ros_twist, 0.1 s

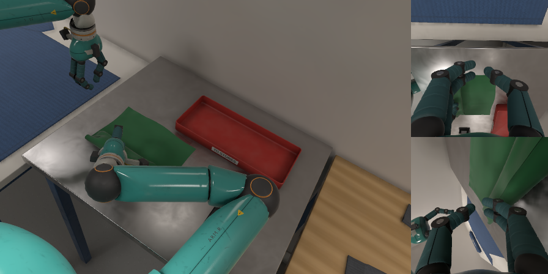R 481 38 62, 76 40 -50, -50 -13 -86, 13, tips 0 -16 146, 12 13 146, -12 15 147. L 597 196 110, 0 0 -100, 98 -19 0, 14, tips 0 17 145, 12 -15 146, -12 -15 146. Base. Camera 49 -288 725, 64 15 -75, 39 -91 15

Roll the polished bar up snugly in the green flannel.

right_twist: {linear: {x: 0.106, y: -0.029, z: 0.001}, angular: {x: 0.00, y: 0.00, z: 0.00}}
right_gripper: {position: 0.018}
right_thumb: {thumb_x: 0.000, thumb_y: 0.000, thumb_z: 0.000}
right_index: {index_x: 0.000, index_y: 0.000, index_z: 0.000}
right_middle: {middle_x: 0.000, middle_y: 0.000, middle_z: 0.000}
left_twist: {linear: {x: 0.000, y: 0.000, z: 0.000}, angular: {x: 0.00, y: 0.00, z: 0.00}}
left_gripper: {position: 0.014}
left_thumb: {thumb_x: 0.000, thumb_y: 0.000, thumb_z: 0.000}
left_index: {index_x: 0.000, index_y: 0.000, index_z: 0.000}
left_middle: {middle_x: 0.000, middle_y: 0.000, middle_z: 0.000}
cmd_vel: {linear: {x: 0.000, y: 0.000}, angular: {z: 0.00}}
